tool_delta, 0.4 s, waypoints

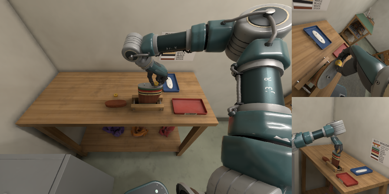R 53 365 419, -1 100 0, 96 1 28, 18, tips 15 31 124, 24 64 125, 6 64 125, -10 43 56, -22 42 51. Base. Head -18 48. Camera 1366, 0 75 66, 100 -1 0

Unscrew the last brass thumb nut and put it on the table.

R500500501500501397485t500511497i499493498m500494498r500500500l500500500 B500500500 E500500
